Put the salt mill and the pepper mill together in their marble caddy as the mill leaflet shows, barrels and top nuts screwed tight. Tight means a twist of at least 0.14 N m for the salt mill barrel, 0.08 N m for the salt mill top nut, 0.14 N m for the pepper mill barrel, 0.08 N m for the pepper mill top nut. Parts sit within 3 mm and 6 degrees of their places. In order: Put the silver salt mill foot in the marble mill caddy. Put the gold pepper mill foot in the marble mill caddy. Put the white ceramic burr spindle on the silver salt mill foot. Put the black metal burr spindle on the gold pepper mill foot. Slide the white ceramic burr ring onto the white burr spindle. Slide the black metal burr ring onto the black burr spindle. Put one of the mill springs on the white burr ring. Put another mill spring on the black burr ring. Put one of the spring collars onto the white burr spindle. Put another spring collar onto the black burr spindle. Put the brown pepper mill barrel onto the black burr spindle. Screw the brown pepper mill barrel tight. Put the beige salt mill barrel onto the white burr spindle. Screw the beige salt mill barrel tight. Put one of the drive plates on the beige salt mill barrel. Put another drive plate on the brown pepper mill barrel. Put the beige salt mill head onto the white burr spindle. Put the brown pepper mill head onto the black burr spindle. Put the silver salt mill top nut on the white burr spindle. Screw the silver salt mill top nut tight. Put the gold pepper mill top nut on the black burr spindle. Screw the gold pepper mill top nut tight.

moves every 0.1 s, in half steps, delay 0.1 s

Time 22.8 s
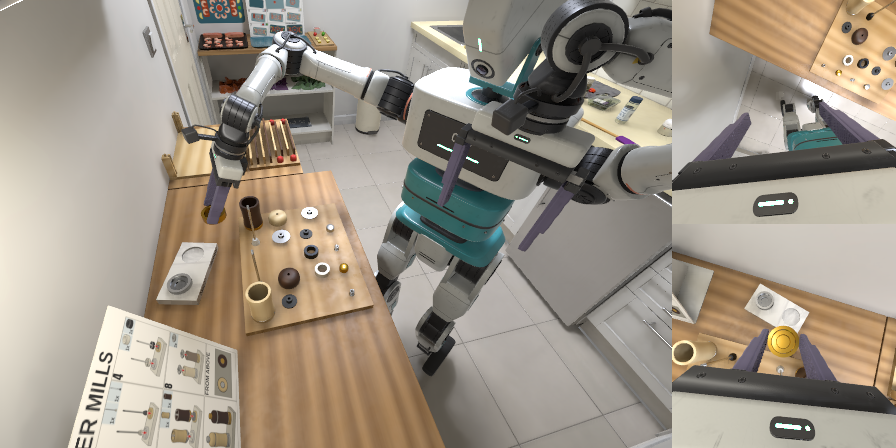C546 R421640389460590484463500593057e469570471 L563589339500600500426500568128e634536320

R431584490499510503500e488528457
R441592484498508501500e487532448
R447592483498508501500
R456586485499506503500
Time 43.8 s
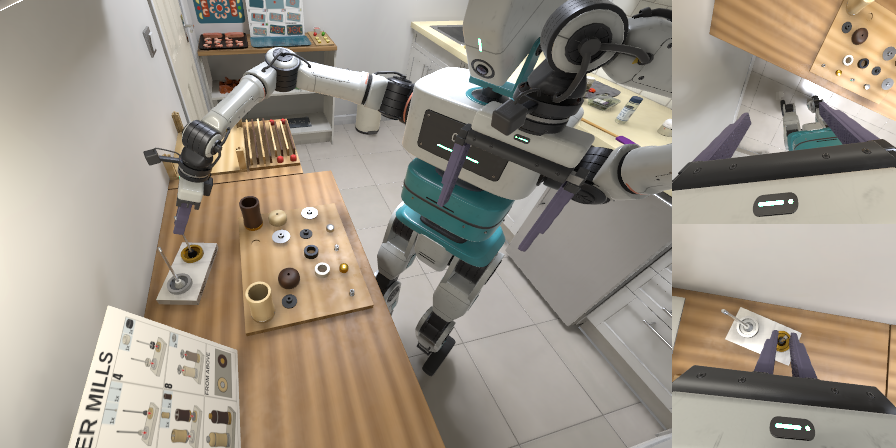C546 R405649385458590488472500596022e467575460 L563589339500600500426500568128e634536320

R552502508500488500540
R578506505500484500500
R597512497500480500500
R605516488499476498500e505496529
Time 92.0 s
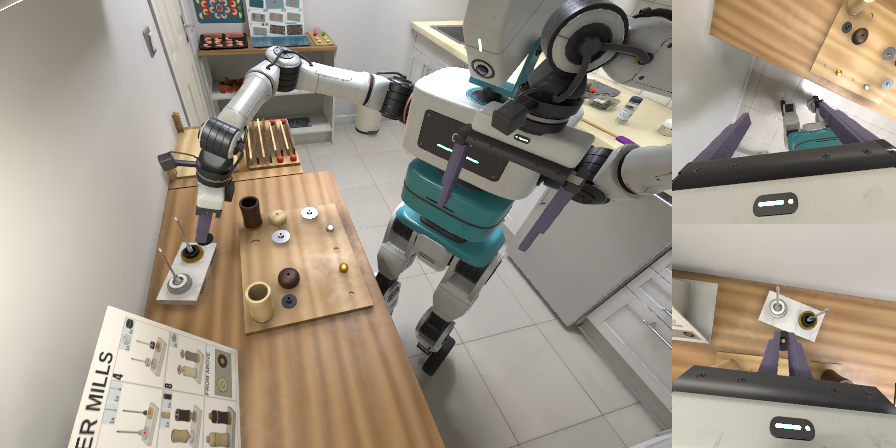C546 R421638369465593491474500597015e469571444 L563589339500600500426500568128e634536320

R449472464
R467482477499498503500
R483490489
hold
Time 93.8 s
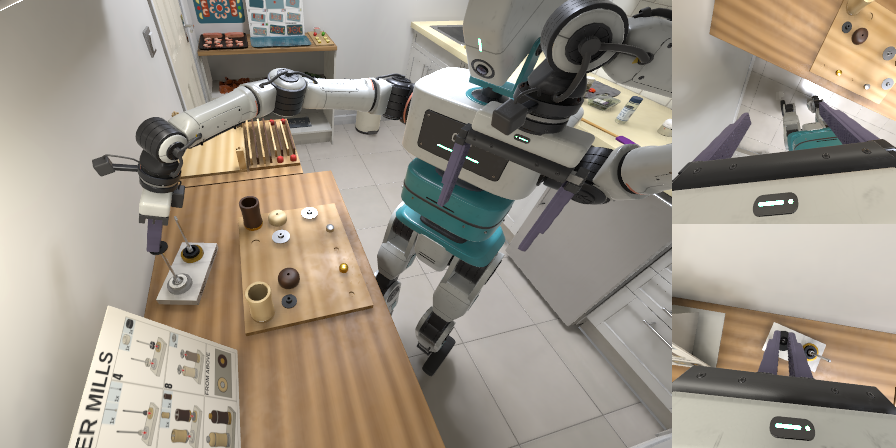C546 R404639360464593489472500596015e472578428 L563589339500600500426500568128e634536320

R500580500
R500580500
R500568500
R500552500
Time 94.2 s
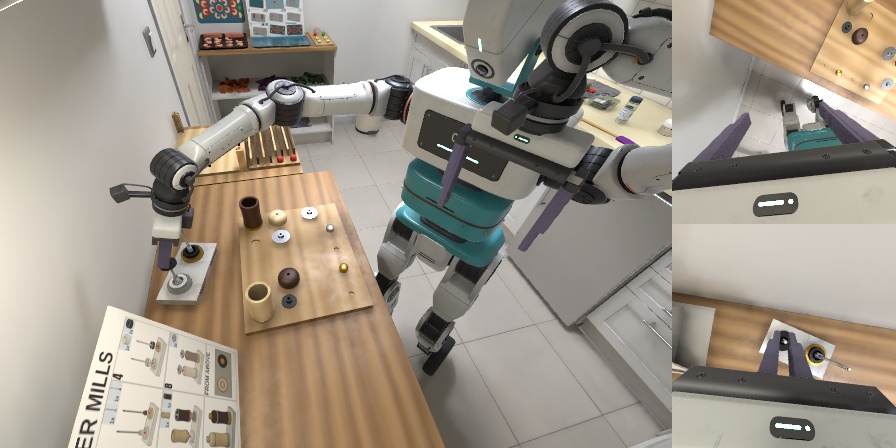C546 R404653360464593490472500596015e471584428 L563589339500600500426500568128e634536320

R500540500
R500530500
R500520500
R500510500
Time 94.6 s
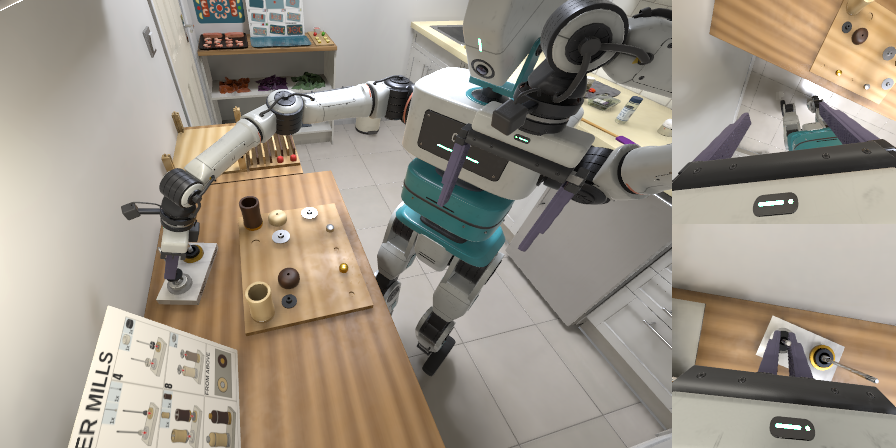C546 R404663360464593489472500596015e472589427 L563589339500600500426500568128e634536320

R500504500
hold
hold
R500502500500500500518
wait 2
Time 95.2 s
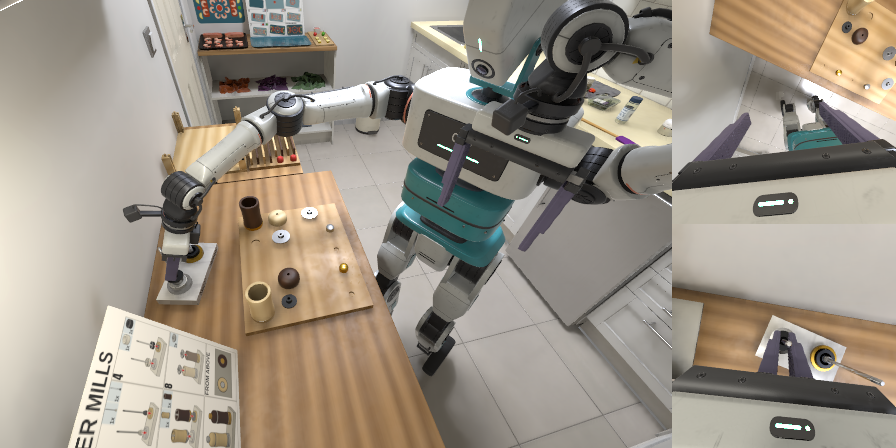C546 R404664360464593489472500596015e472589427 L563589339500600500426500568128e634536320

hold
hold
hold
R508500502500498500500
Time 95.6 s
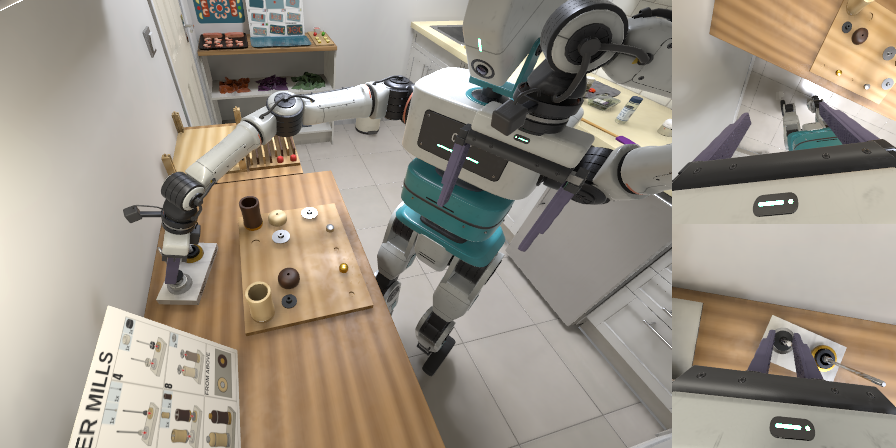C546 R404664360464593489472500596033e472589427 L563589339500600500426500568128e634536320

R521500505500494500500
R542498509500486500504
R567500514500478500500e479470566
R586500515498474501500
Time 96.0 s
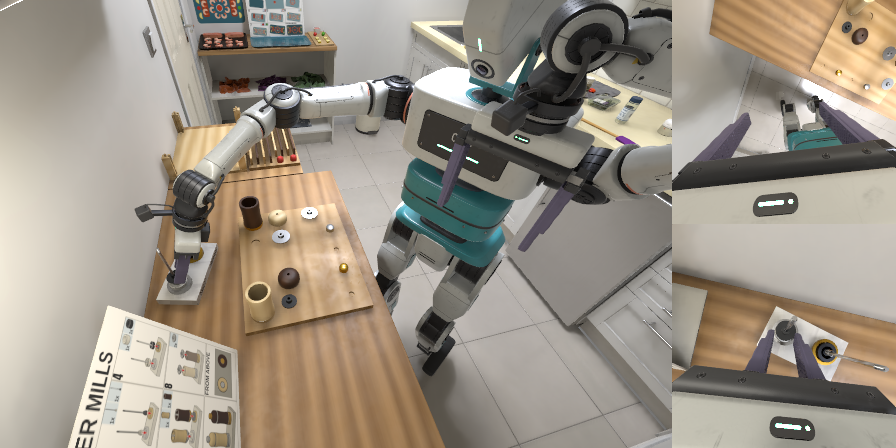C546 R411664361464592487465500594037e469587434 L563589339500600500426500568128e634536320

R597500511498470501500
R600498504500468500500
R602498499500468500500
R603500496498468501500
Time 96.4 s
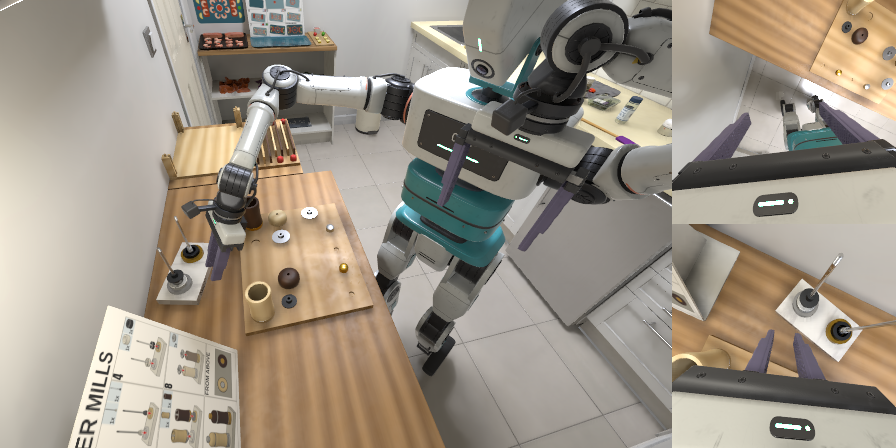C546 R434664363467592477442500582037e466581450 L563589339500600500426500568128e634536320

R604500494498466501500
R603500492500466500500
R603498492500466500500e501490506
R602498490498466501500e501490502
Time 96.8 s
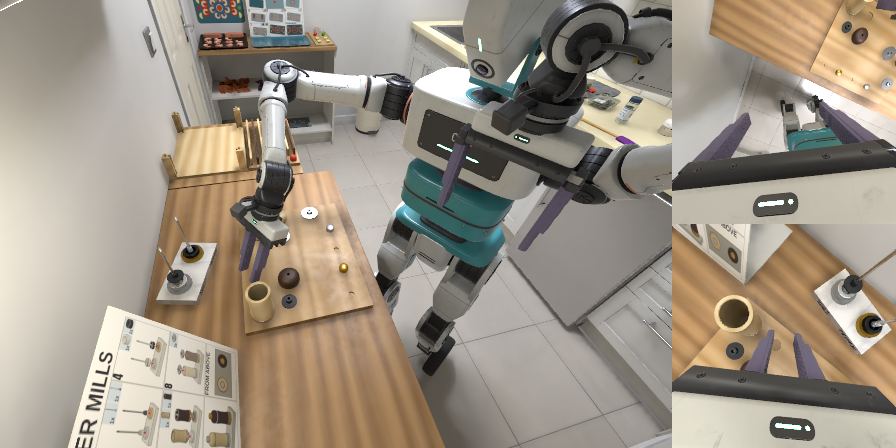C546 R457664361473591468423499564037e466580454 L563589339500600500426500568128e634536320

R603500489498466501500e501492497
R589502479499464498500
R561500462499464498500
R534498454497470499500
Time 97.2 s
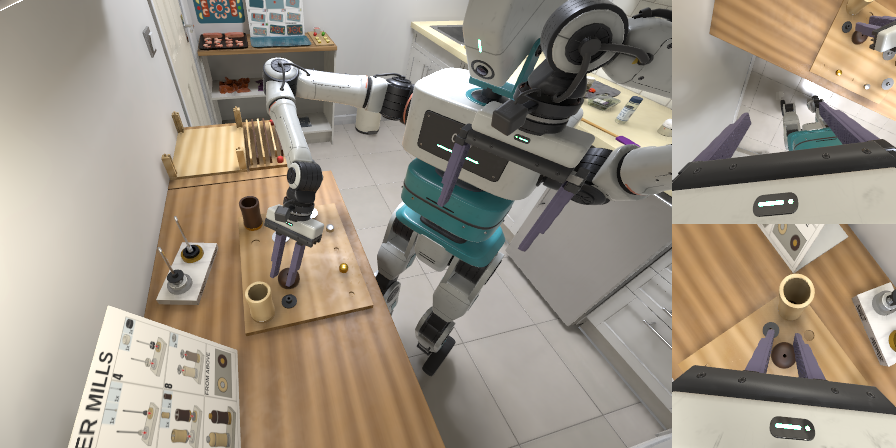C546 R474663358480590462411500545037e466579452 L563589339500600500426500568128e634536320

R511500458498480501500
R497500470500488500500
hold
hold
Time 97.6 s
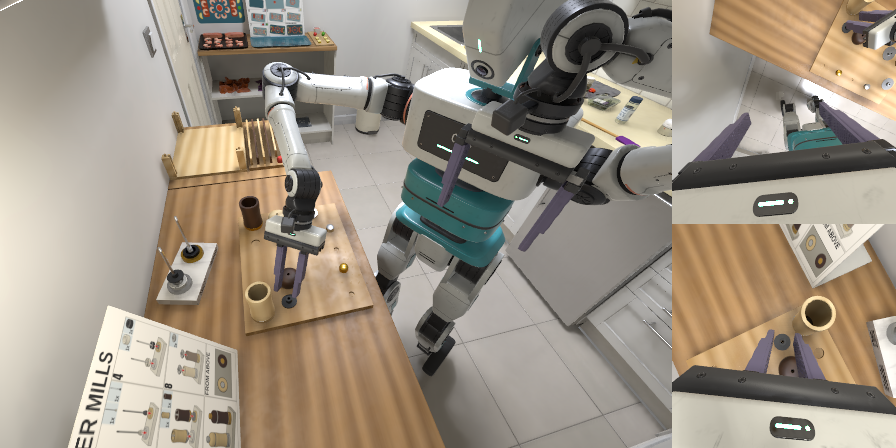C546 R476663350486590459405500532037e467580447 L563589339500600500426500568128e634536320

hold
R500500500
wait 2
R500510500
R501524502
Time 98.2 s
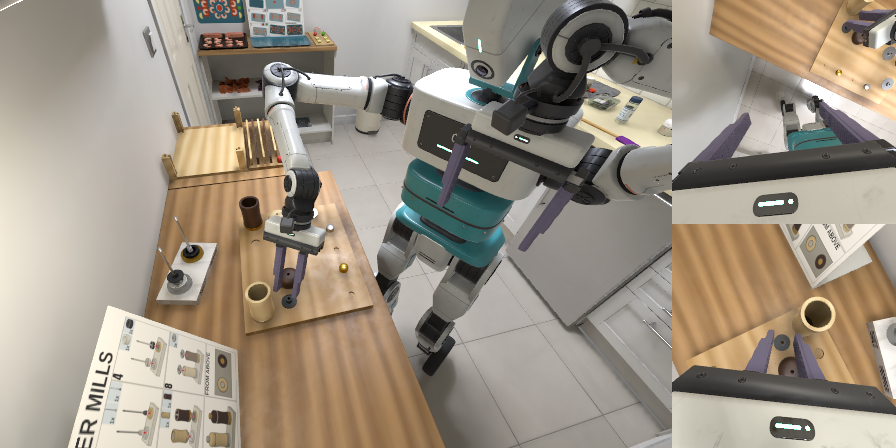C546 R476663350486590459405500532037e467580447 L563589339500600500426500568128e634536320

R501538502
R501544502
R501540502e500514491
R500528500
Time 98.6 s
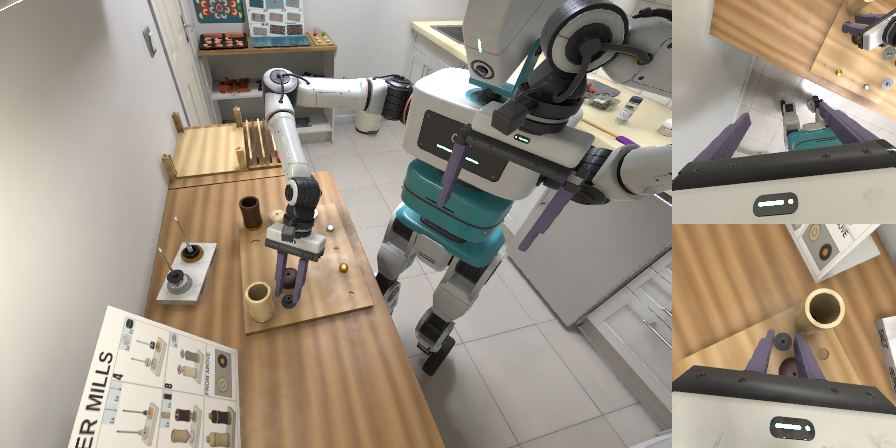C546 R477672350486590459405500532037e467584445 L563589339500600500426500568128e634535320

R500516500
hold
hold
R500498500500500500470
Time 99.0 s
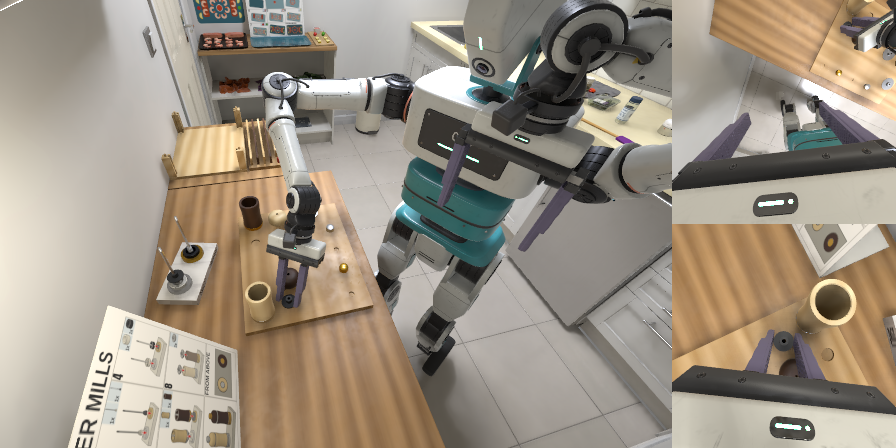C546 R477675350486590459405500532037e467585444 L563589339500600500426500568128e634535320

hold
hold
hold
hold
hold
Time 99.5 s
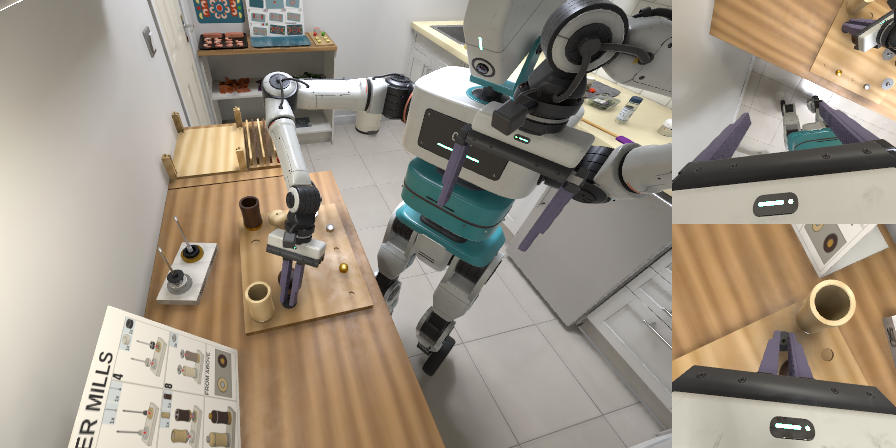C546 R477674350486590459405500532014e467585444 L563589339500600500426500568128e634535320

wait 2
R498484501
R493466504500502500500
R472450515500512500500
R449444528500522500500
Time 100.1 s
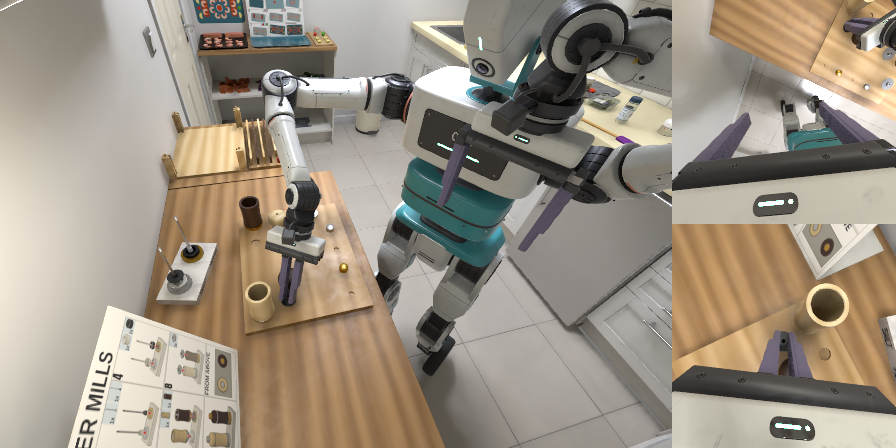C546 R476671350486590459406500533014e466583446 L563589339500600500426500568128e634535320

R429446537500528500500
R419452544500534500500e500478546
R414456547500536500500e502478542
R412454548500536500500
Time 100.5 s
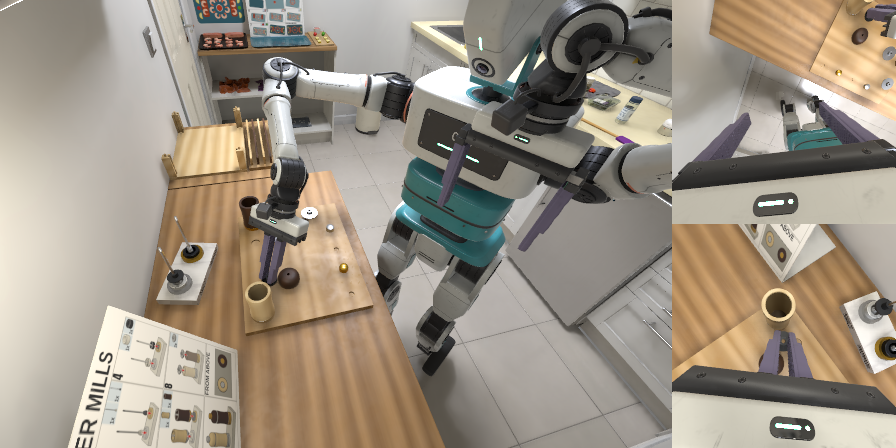C546 R462659358478590462414500551014e466578455 L563589339500600500426500568128e634535320

R412454548500536500500
R412454548501536502500
R412454548501538502500
R415456549502538499500e504484516
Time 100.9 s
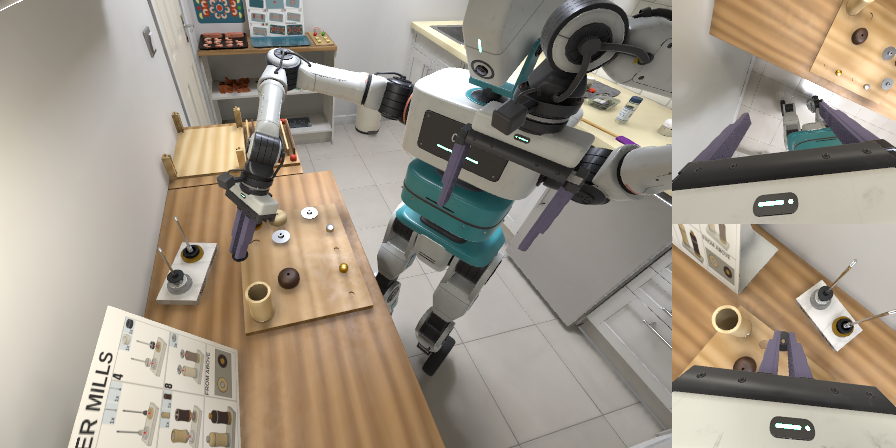C546 R443649369468590469431500572014e467576464 L563589339500600500426500568128e634536320

R414454547501536502500e504482507
R415454549501536502500e503486505
R418458547501534502500e503490501
R427460542500532500500e503490496
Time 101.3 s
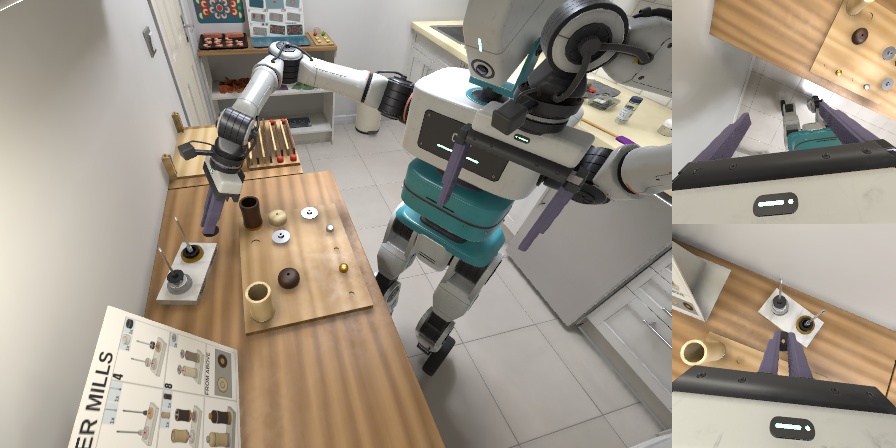C546 R424639379461590480454500589014e467573466 L563589339500600500427500568128e634536320

R445470532501524502500e502492495
R461480521501516502500
R481490511
hold
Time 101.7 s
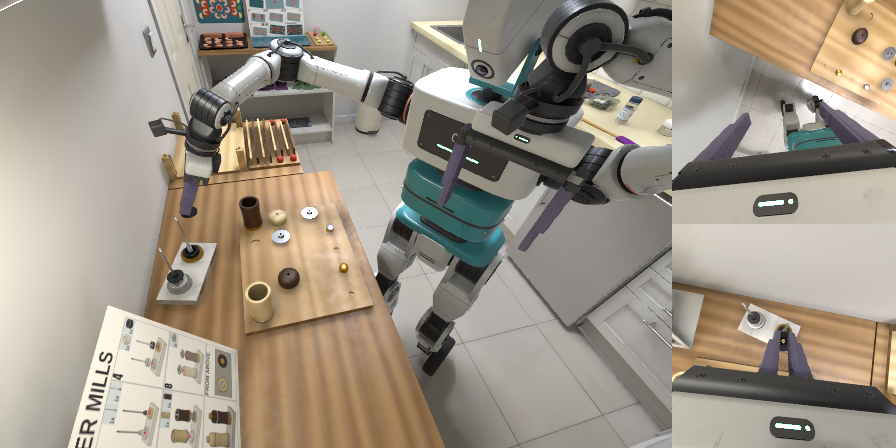C546 R412633387458590487471500596014e468571465 L563589339500600500426500568128e634536320

hold
hold
hold
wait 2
R481500494
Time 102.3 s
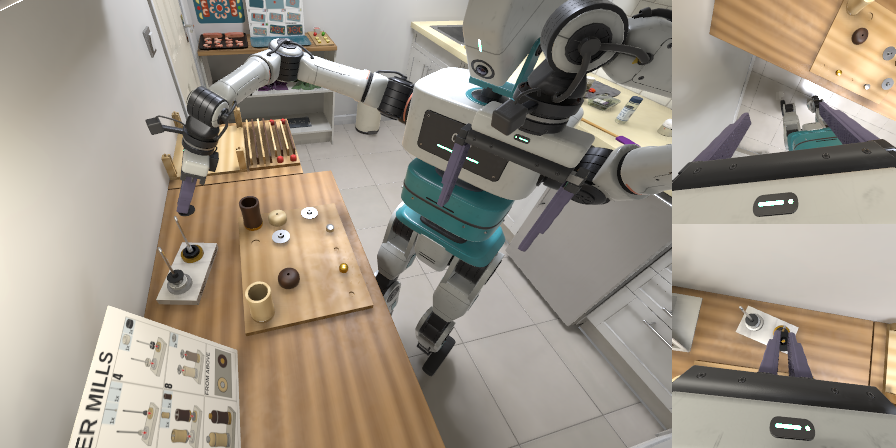C546 R411632387458590488472500596014e468571465 L563589339500600500426500568128e634536320

R465502490
R464508488
R472512490
R484512495
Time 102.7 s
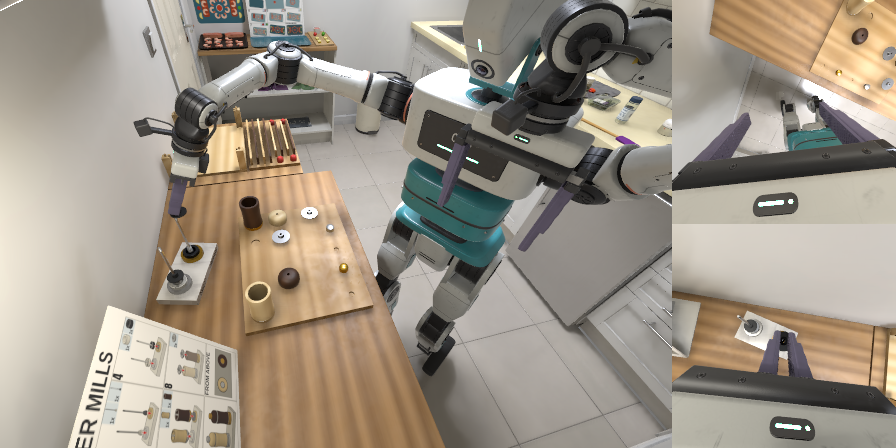C546 R405633385458590488472500596014e467572461 L563589339500600500426500568128e634536320

R495514498
R500526500
R501546502
R500568500
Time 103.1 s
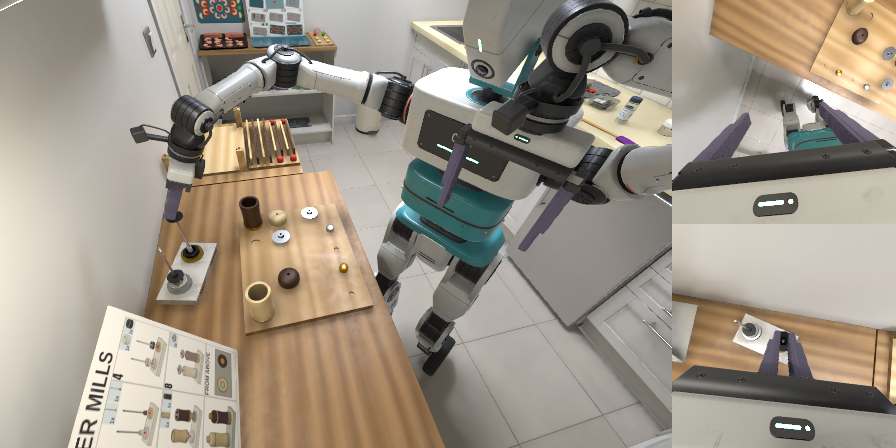C546 R403637385458590488472500596014e467574460 L563589339500600500426500568128e634536320

R500580500
R500578500
R501568502e497520495
R500552500e499512494
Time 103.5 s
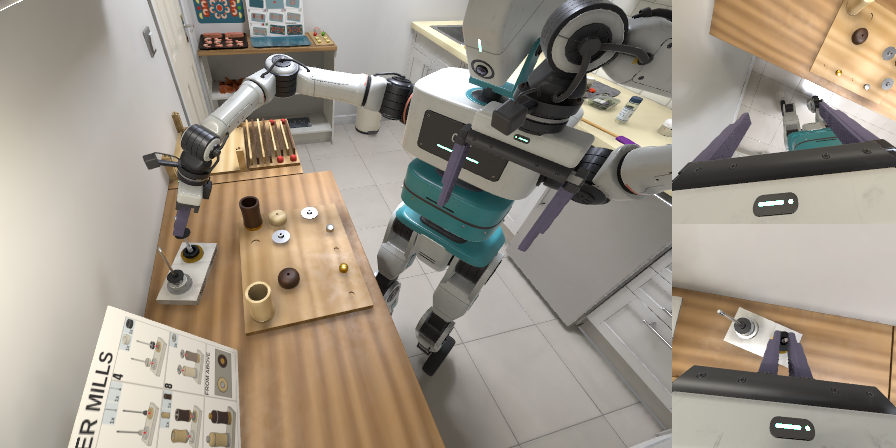C546 R403655385458590488472500596014e466580459 L563589339500600500426500568128e634536320

R500540500
R500528500
R500522500
hold
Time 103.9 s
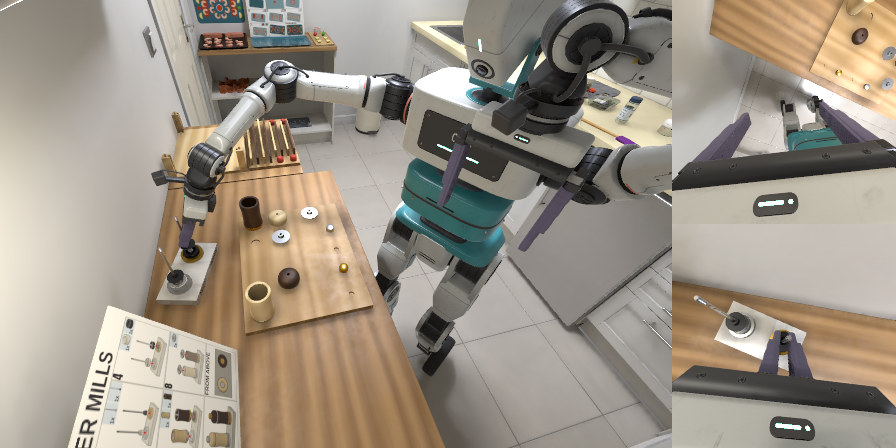C546 R403663385458590488472500596014e466583457 L563589339500600500426500568128e634536320

hold
R500502500
hold
R500502500500500500518
hold
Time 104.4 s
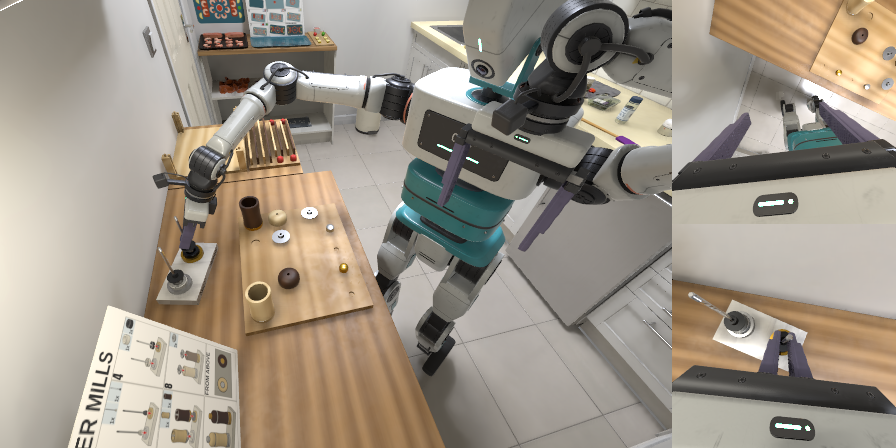C546 R403664385458590488472500596014e466583457 L563589339500600500426500568128e634536320

hold
hold
R503498501
R511486503501502497500
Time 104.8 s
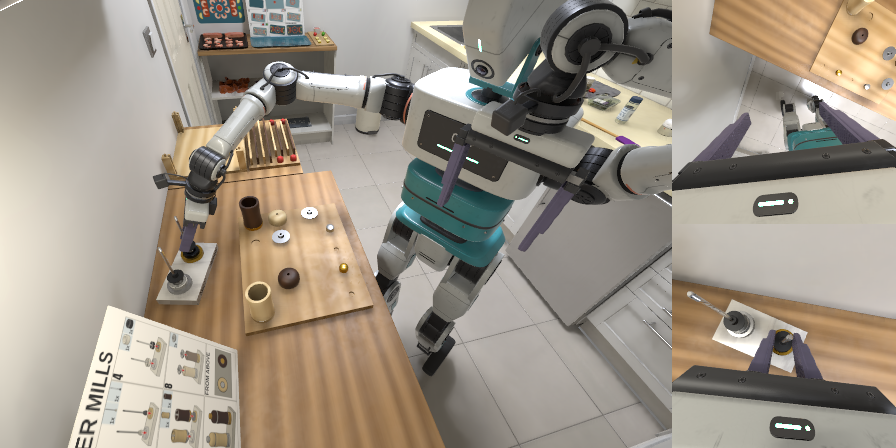C546 R403664385458590488472500596032e466583458 L563589339500600500426500568128e634536320

R523474508502502495500
R542458523503502489500
R560452538504504482540
R571456555505504477540
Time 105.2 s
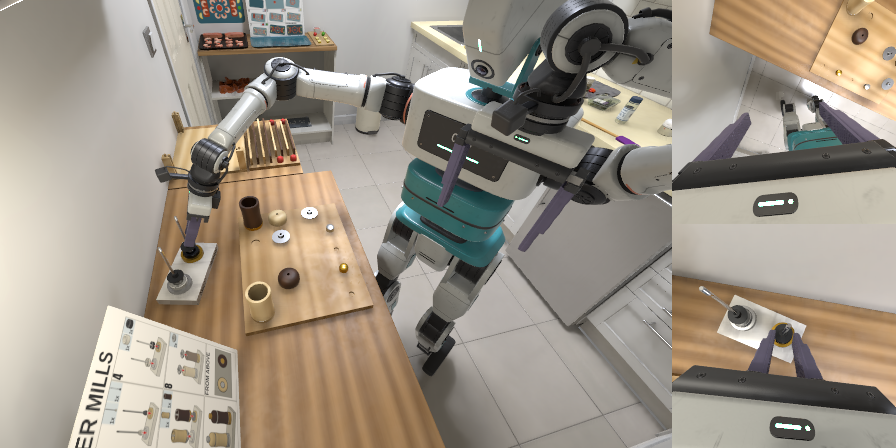C546 R409659387461592489473500596032e466580461 L563589339500600500426500568128e634536320

R576470568508504473540
R578480576509506470540
R578488580509506470535e514494559
R574492581507506471500
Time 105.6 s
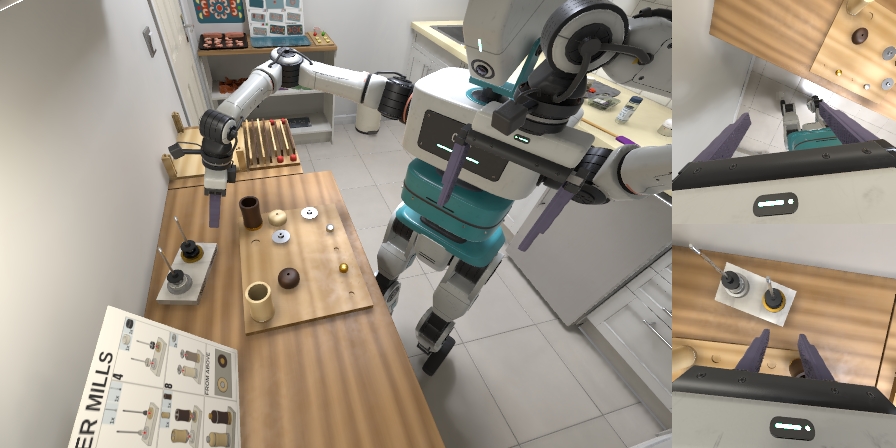C546 R425651401479598494476501597064e468578474 L563589339500600500426500568128e634536320

R568492575508506473500
R552494558506504478500
R534496538506502485500
R517498518502502492500
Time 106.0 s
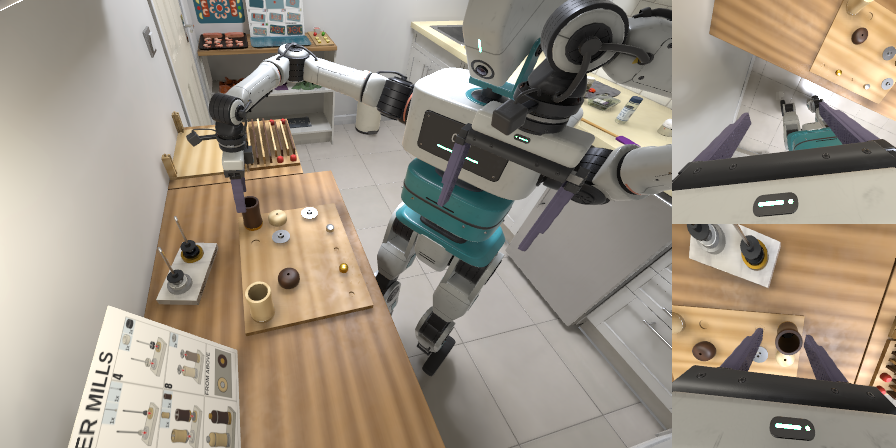C546 R439649416496600499480500598078e471579486 L563589339500600500426500568128e634536320

R506498506
hold
hold
hold
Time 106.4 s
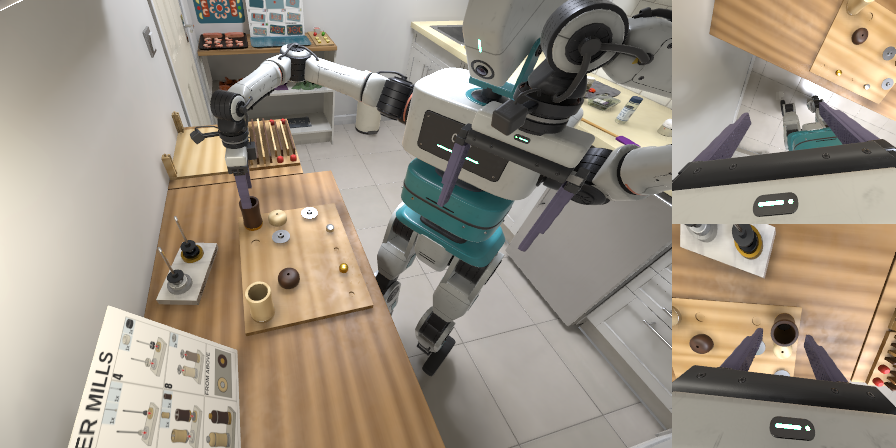C546 R441649419500600500481500598078e472580487 L563589339500600500426500568128e634536320

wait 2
R500512500
R500524500
R501538502
R501546502
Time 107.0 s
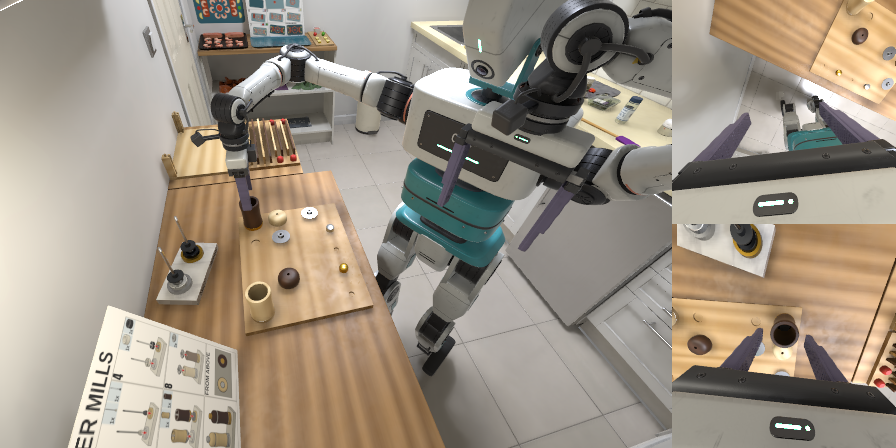C546 R441652418500600500481500598078e471581487 L563589339500600500426500568128e634536320

R499542503
R500530500
R500516500
R500504500
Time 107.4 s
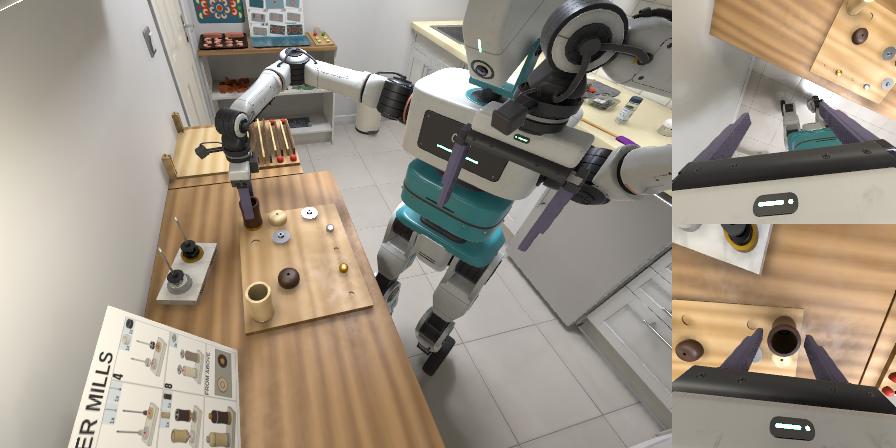C546 R441660419500600500481500598078e471582487 L563589339500600500426500568128e634536320

hold
R500498500500500500467
hold
hold
hold
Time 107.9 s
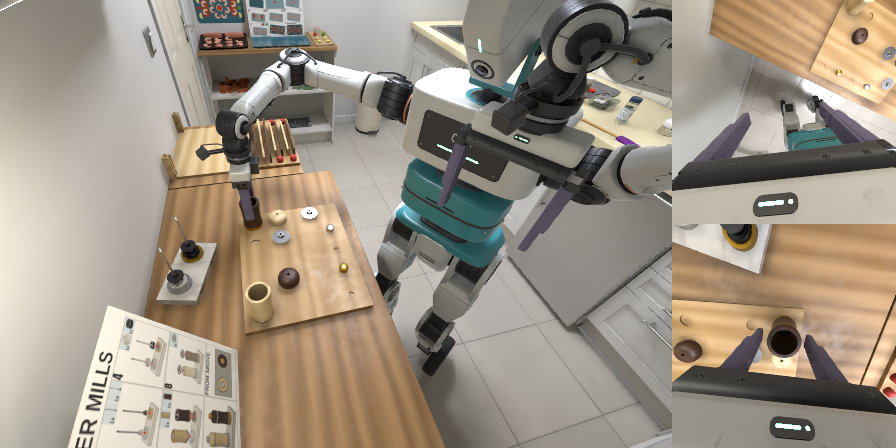C546 R441660419500600500481500598078e471583487 L563589339500600500426500568128e634536320

hold
hold
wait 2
R497490499500490500500
R496482500500476500500
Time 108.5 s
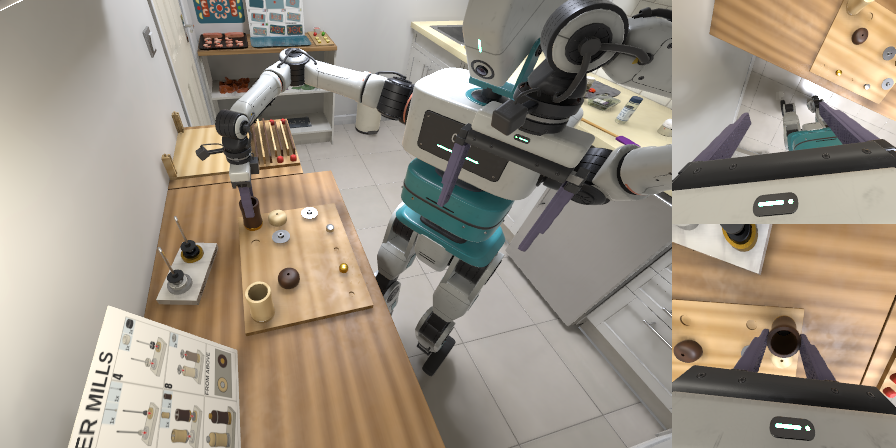C546 R441660419500600500481500598055e471583487 L563589339500600500426500568128e634536320

R491480505500450500500
R489486508500424500500e501494502
R487488509500408500500e501494502
R484486509500400500500e501498502
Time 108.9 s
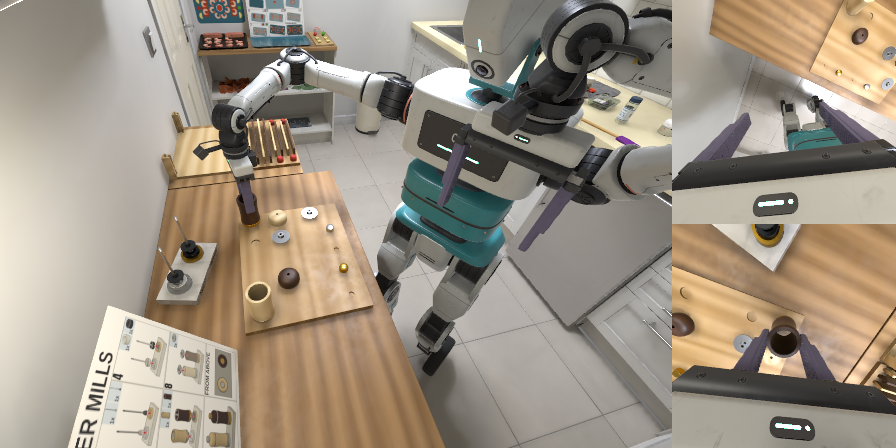C546 R439657420500600500447500585055e471582487 L563589339500600500427500568128e634536320

R482486510500398500500e500500500
R482486510500398500500e500498500
R482486510500398500500e500498500
R485486510501398502500e500498500
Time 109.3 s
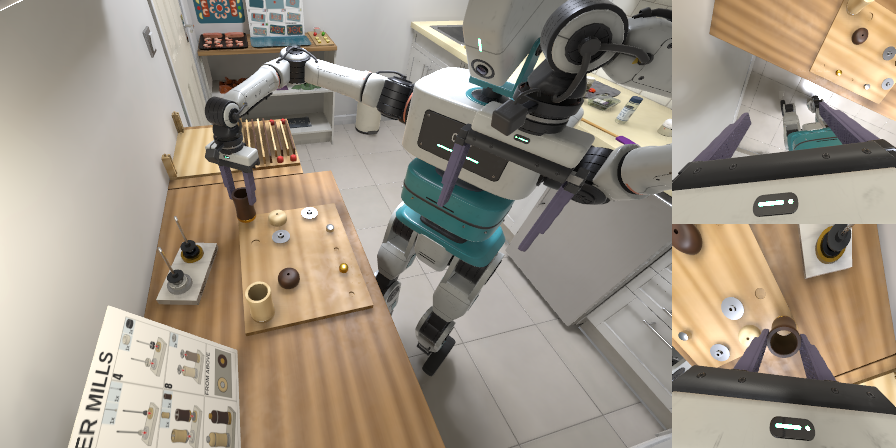C546 R435653422500600500401500515055e472581488 L563589339500600500426500568128e634535320

R485486510501398502500
R482486510502398499500
R482488510502398499500
R484486509500398500500
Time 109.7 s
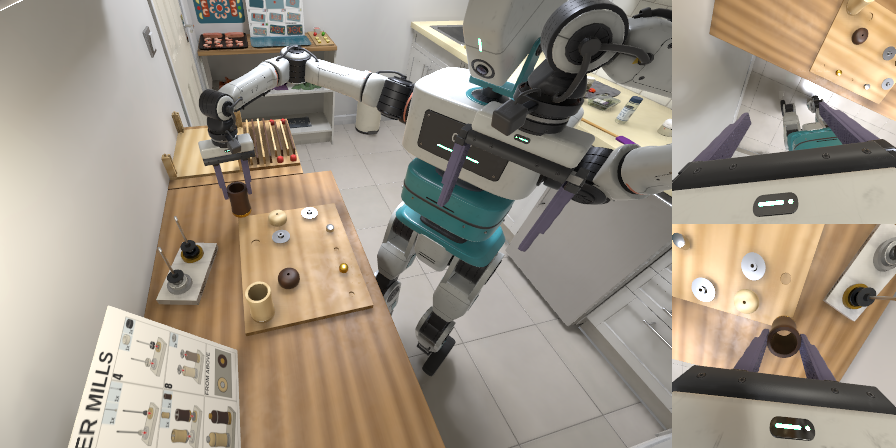C546 R432651424500600500413500450055e472581488 L563589339500600500426500568128e634536320

R485486510500398500500
R483486511500398500500e502490499
R484488509500402500500e502490499
R485486506501410502500
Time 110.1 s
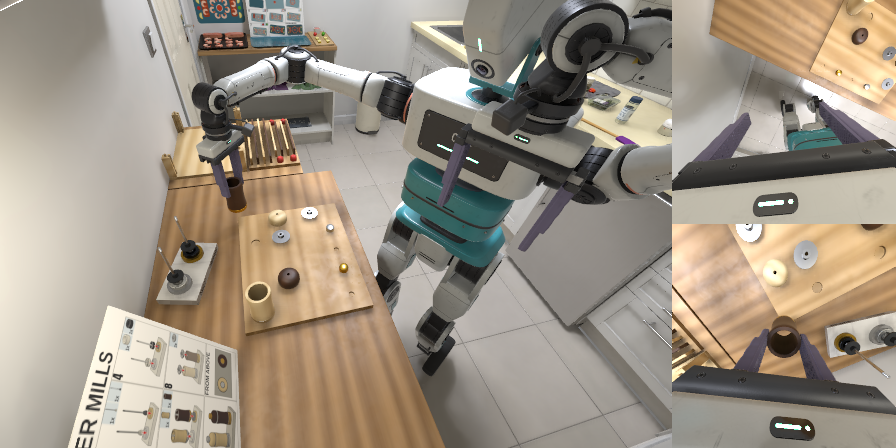C546 R428648426500600500481500402055e472580488 L563589339500600500426500568128e634536321

R489490506503432501500
R493494504502454499500
R496498502500476500500
hold
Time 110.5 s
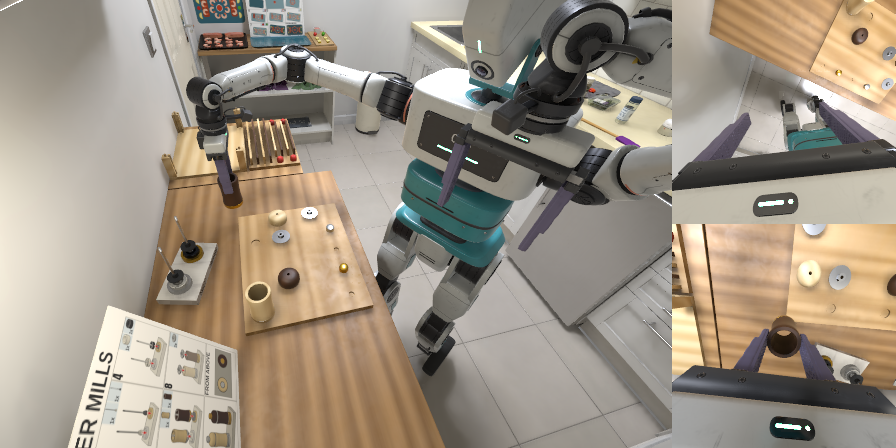C546 R426646427500600500525500403055e472580487 L563589339500600500426500568128e634536321

hold
R500498500500500500500
hold
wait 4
B500500504
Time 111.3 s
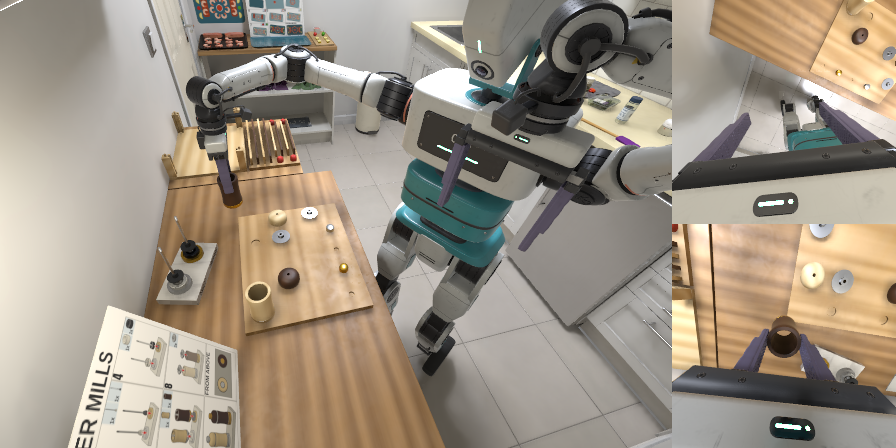C546 R426646428500600500528500404055e472580487 L563589339500600500426500568128e634536321

B500500517
B501500535
R502500495 B503500550
L503500496 B504500560
